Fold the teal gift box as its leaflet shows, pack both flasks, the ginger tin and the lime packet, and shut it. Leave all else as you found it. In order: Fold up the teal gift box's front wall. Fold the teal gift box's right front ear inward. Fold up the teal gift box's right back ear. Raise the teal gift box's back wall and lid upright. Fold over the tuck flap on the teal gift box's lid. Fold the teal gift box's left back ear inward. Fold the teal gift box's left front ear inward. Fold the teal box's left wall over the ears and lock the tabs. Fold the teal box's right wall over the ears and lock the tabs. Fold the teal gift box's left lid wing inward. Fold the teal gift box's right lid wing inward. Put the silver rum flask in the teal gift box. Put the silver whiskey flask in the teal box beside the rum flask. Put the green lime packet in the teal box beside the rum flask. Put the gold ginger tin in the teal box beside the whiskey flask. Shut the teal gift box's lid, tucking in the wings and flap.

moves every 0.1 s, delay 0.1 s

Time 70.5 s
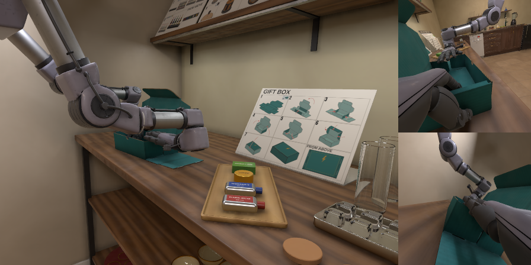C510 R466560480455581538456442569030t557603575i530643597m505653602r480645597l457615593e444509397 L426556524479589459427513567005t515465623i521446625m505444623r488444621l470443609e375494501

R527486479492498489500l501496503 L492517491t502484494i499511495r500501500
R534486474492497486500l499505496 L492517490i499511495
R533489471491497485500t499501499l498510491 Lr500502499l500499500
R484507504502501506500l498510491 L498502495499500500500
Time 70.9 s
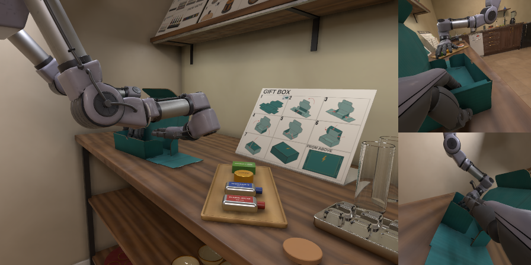C510 R479555472468590528445458572029t556604575i530643597m505653602r480645597l458612595e447509392 L426557524480590461428513568004t515464622i521445625m505444624r488444621l470442609e374495500

Rl499506494
Rl499504495
hold
hold
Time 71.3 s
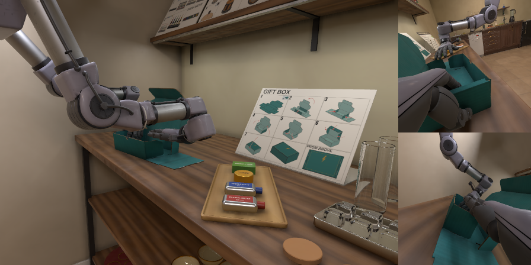C510 R473557474462587532449452571029t556604574i530643597m505653602r480645597l456621586e446509393 L426557523481590462428514568004t515463622i521444625m505444624r488444621l470442609e373497499

L496505498
L496508497
L495510496t502486495r500501500
L493513495
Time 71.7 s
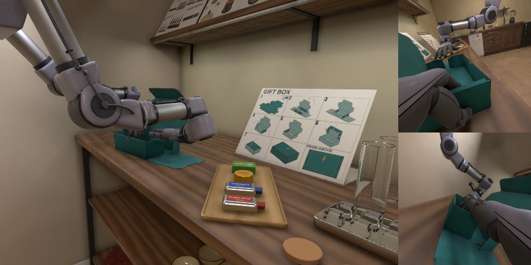C510 R472557474461587532450451571029t556604574i530643597m505653602r480645597l456622585e446509393 L426557523481590461428514568004t516463622i521444625m505444624r488444621l470442609e374496500

L492515494
L491517493
L491519491
L490520490
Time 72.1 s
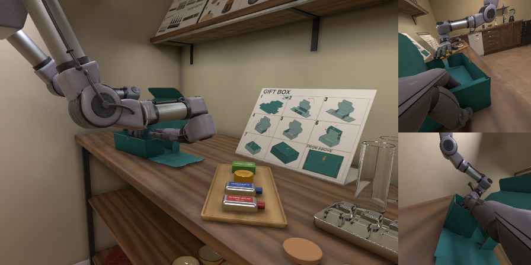C510 R473557475461587532450451571029t556604574i530643597m505653602r480645597l456622585e446509393 L426558524482591463429514569004t517463622i521444625m505443624r488444621l470442609e373496499

hold
hold
hold
L489519491t500493498i500506498m500501500
R498501497 Lt499500500i500501500m500501500r500500501
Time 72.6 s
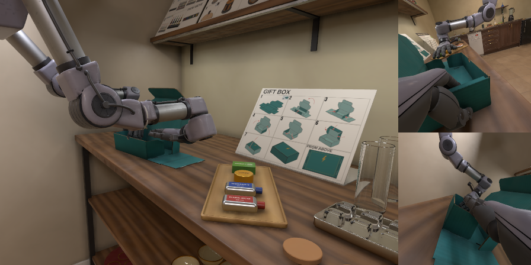C510 R473557475461587532450451571029t556604574i530643597m505653602r480645597l456622585e446509393 L426558523483591463429514569004t517463622i521444625m505444624r488444621l470442609e373497499

Lt500501500i500499500m500499500r500499500l500499500
L489519491
Lt500500499i500499500m500498500r500497501l500498500
Li500499500m500498500
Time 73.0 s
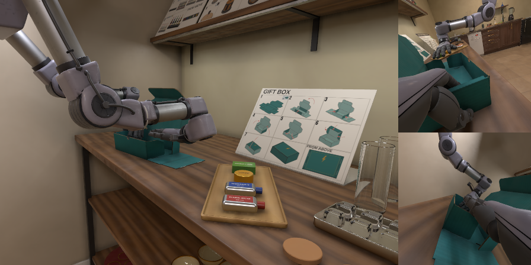C510 R473557475461587532450451571029t556604574i530643597m505653602r480645597l456622585e446509393 L426558523484592464429515569008t517466622i521443625m505443624r488445619l469441609e373497498

Lr500496502
Lt500499500
Lr500495503
Lt500498500
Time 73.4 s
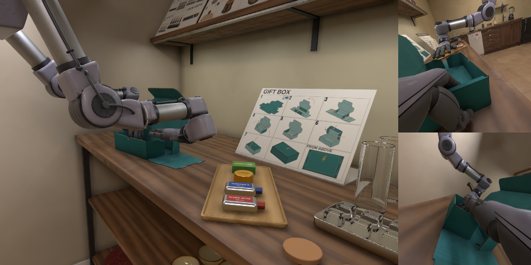C510 R473557475461587532450451571029t556604574i530643597m505653602r480645597l456622585e446509393 L426558523484592464429515569010t517466622i521442625m505441624r488445618l469440609e372497498

Lr500494504
hold
Lr499493504
R509497491498499497500 Lr499492505
R530491480495497490500
R545488471493495485500 Lt500498500r499492505
R548493466492494482500 Lr499491505
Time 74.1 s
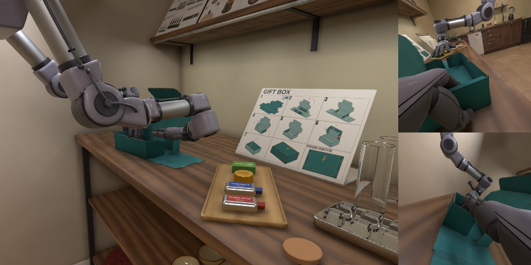C510 R479555471467590528445457572029t556604574i530643597m505653602r480645597l456622585e449508392 L426558523484592464429515569009t517466622i521442625m505441624r488445619l469439609e373497498

R535507472493496486500 Lr499490506
R515525485496498494500 Lr499489506
R493531503 Lt500497499r499488506
R472521522
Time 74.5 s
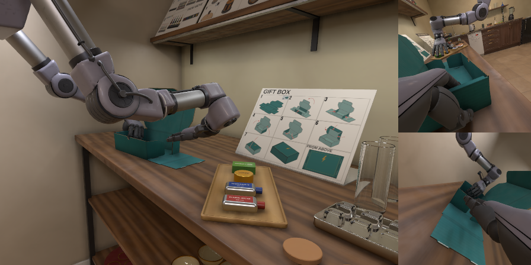C510 R495558461483597519434475571029t556604574i530643597m505653602r480645597l456622585e457504391 L426558523484592464429515569009t517466623i521442625m505441624r488445619l469439609e372497498

R461511533 Lr499487506
R459505534 Lr499486506
R475501520 Lt500498499r499486507
R501499494
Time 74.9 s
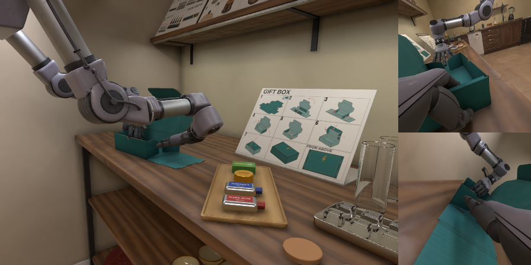C510 R482563474483597518434475571029t556604574i530643597m505654602r480644598l456622585e447508401 L426558523484592464429514569009t517465623i521442625m505441624r488444619l469439609e373497498

R518498478 Lt500498499r499486507
R520496476 Lr499485507
R515491475500507500500 Lr499484507
R512485467499519500500 Lr499483507
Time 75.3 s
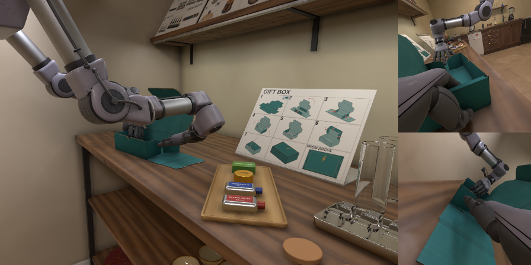C510 R486562469483597518434475571029t556604574i530643597m505654602r480644598l456622585e450507398 L426558523484592464429515569009t517465622i521442625m505441624r488444620l469439609e373497498

R509481461499527500500
R508478462500529500500 Lr499482507
R504483473501522501500
R500492486501511501500 Lr498481507
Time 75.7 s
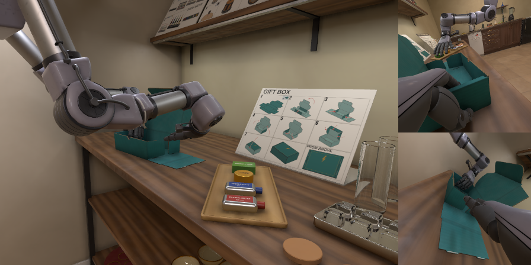C510 R492554456491597522462476589029t556604574i530643597m505653602r480644598l456622585e447508372 L426558523484592464429515569009t517465622i521442625m505441624r488444620l469439609e373497498

hold
hold
R498502497 Lr498480507
Rt501499501i500499502m500499501 Lt501499499
